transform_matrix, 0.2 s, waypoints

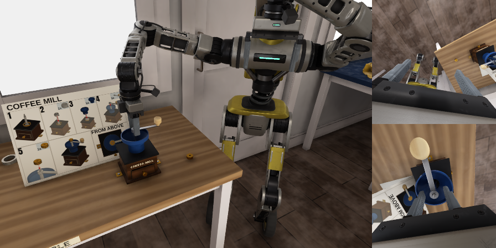R 417 -446 185, 1 0 -100, 76 66 0, 46. L 403 -26 442, 0 0 -100, 0 -100 0, 110. Base. Camera 1094 -90 637, -84 -20 -50, -24 97 0
right matrix: -0.656 0.755 0.005 0.417 0.755 0.656 -0.004 -0.446 -0.006 0.002 -1.000 0.185; gripper: 0.046
left matrix: 1.000 0.000 0.000 0.403 0.000 -1.000 0.000 -0.026 0.000 0.000 -1.000 0.442; gripper: 0.110
base: 0.000 0.000 0.000

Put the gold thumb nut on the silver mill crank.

right matrix: -0.655 0.755 0.005 0.417 0.755 0.655 -0.003 -0.446 -0.006 0.002 -1.000 0.188
left matrix: 1.000 0.000 0.000 0.403 0.000 -1.000 0.000 -0.026 0.000 0.000 -1.000 0.441
